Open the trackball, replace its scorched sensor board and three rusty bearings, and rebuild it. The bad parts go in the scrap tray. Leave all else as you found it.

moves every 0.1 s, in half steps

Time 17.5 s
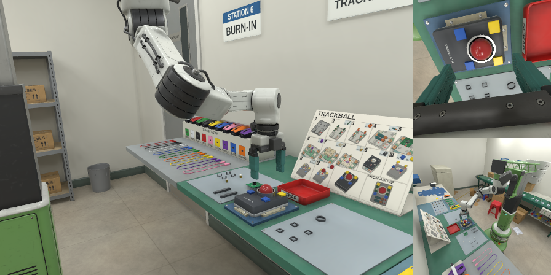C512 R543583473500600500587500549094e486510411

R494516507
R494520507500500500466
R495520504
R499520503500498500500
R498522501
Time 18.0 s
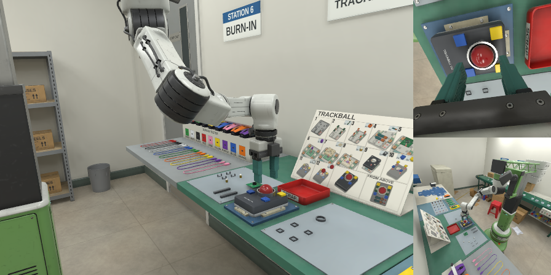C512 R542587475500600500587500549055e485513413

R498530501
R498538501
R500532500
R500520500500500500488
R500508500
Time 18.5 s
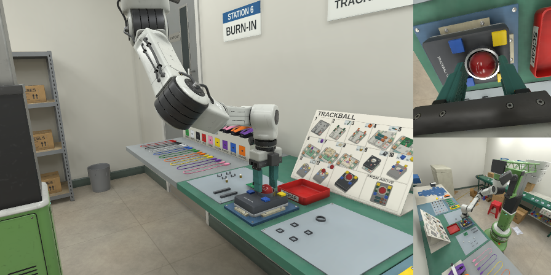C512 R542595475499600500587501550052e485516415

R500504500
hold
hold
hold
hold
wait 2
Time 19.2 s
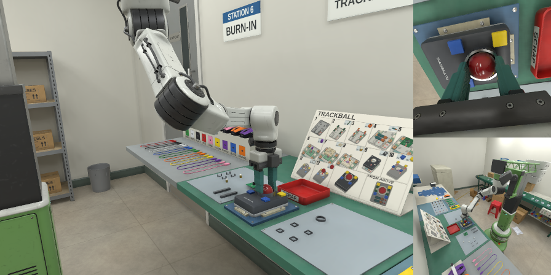C512 R542596475499600500587500550043e485517415

R500490500e502490495
R500480500e503486492
R500464500e502484490
R504452498e505478487
R527448480
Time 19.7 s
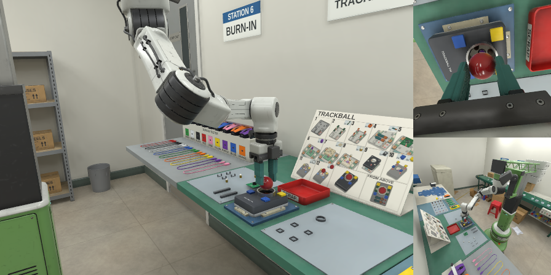C512 R543588474500600500587500550043e485513413

R553458461
R574476448
R582496442
R582510438e533482506
R582522438e537486511
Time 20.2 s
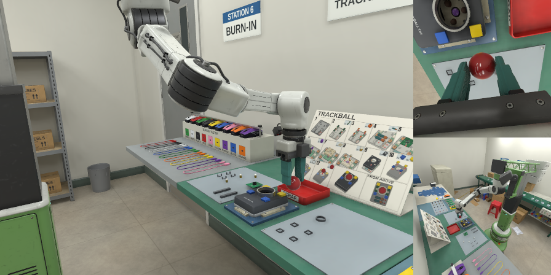C512 R560585462499600500587501550043e493507413

R580534441e538496519
R574546448e539504525
R553556461
R535560475499500498500
R515552489
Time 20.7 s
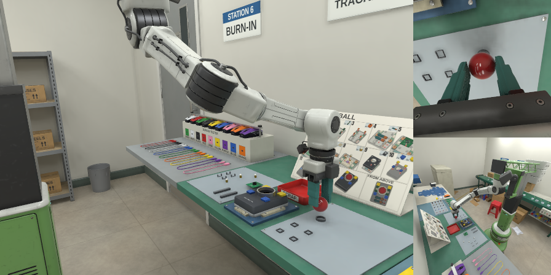C512 R577598449499600500587501550043e502509419

R505538496
R499522498
R498510501500500500511
R498504501
hold
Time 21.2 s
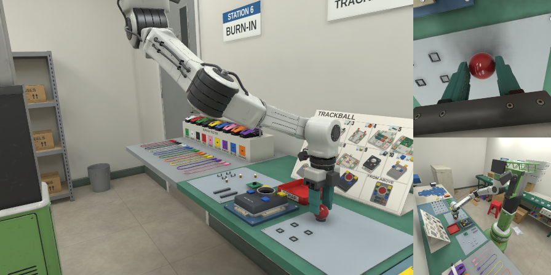C512 R577603449499600500587500550046e502512421

hold
hold
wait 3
R500490500
R500480500
R500468500e499480487
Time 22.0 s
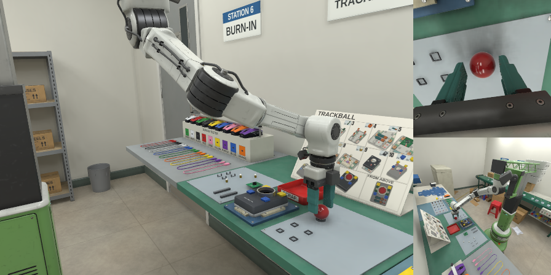C512 R577601449500600500587500550054e502511421

R496460502500500500473e497474482
R475450508
R449446517
R421456524
R402472530500500500500
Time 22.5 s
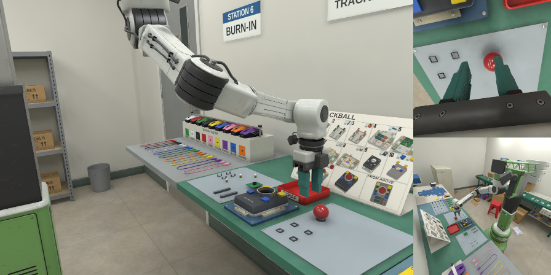C512 R570590451500600500587500550040e494506413

R392490536e427506470
R392502536e430510477
R406518530e439518488
R426534524e452524498
R456542514
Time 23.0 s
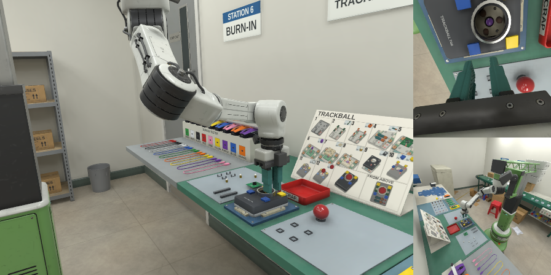C512 R544590460500600500587500550027e478510409

R483540505
R498532501
R500522500500500500483
R500512500
hold
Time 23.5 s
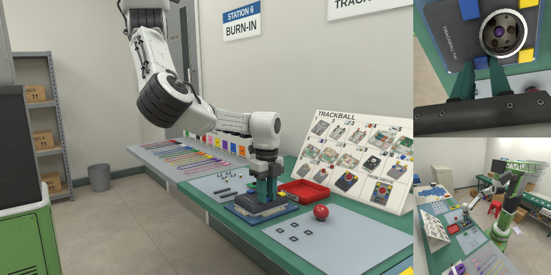C512 R540598461500600500587500550027e476514411

hold
R500500500
hold
hold
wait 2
R500492500
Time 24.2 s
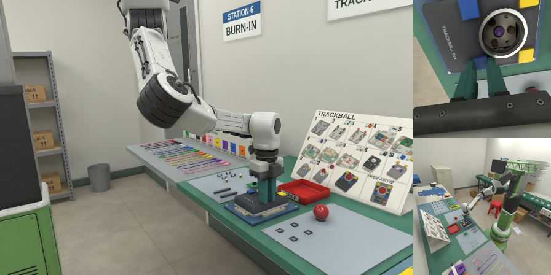C512 R541599461500600500587500550020e476514411

R500480500
R500460500
R502448495
R515452468e502462480
R532466435e504458479
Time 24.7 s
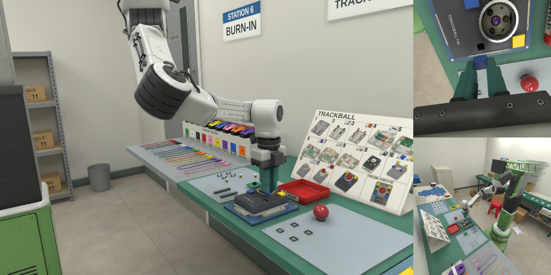C512 R543589457500600500587500550020e476509408

R543490415e504466483
R545512410e505480491
R545532410e511492500
R542546418e516504506
R530558438
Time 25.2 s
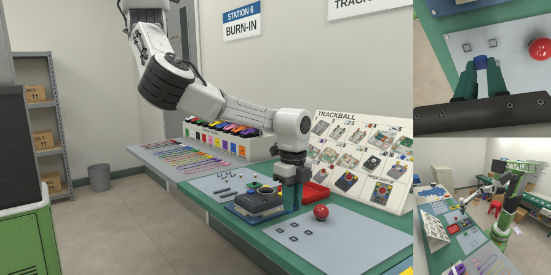C512 R553594436500600500587500550020e478504406

R519562462
R508554482
R502538495
R500522500
R501510502500500500510
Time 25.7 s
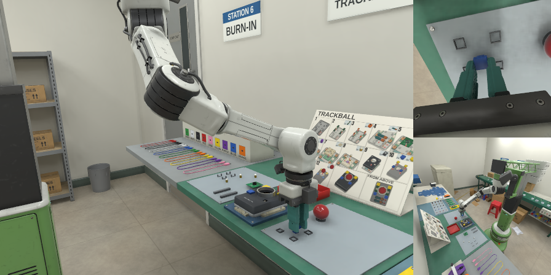C512 R555606431500600500587500550020e480510410

R500504500500500500507
hold
hold
hold
hold
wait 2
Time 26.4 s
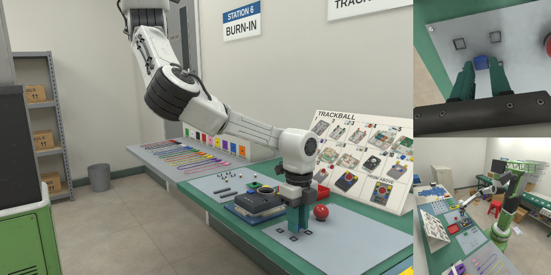C512 R555606431500600500587500550027e480511410

R500486500
R499470503
R499454513e498474486
R499446529e503472486
R500444552e508480492
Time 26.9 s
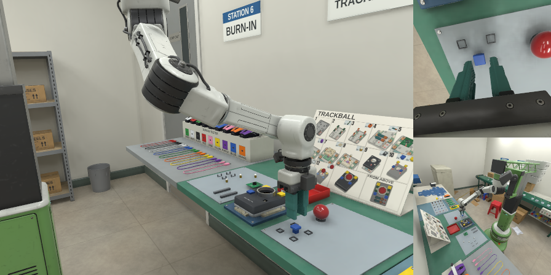C512 R555598434500600500587500550027e480506407

R499450572e515490500
R499462587
R498474594
R497486597
R498496594e537520526
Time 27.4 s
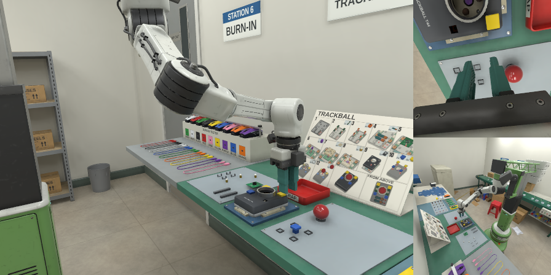C512 R555589455500600500587500550027e486508410

R498512583
R499526565
R498536538
R499538513
R499532503
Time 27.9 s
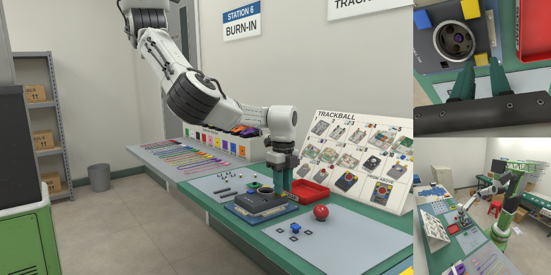C512 R555596469500600500587500550027e491514416

R502522499500500500483
R500512500
R500506500
hold
hold
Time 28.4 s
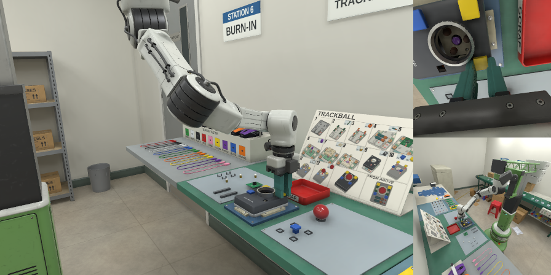C512 R555599469500600500587500550020e491516417

hold
hold
R500490500
R500478500
R499460498e503478486
R502450495e503470481
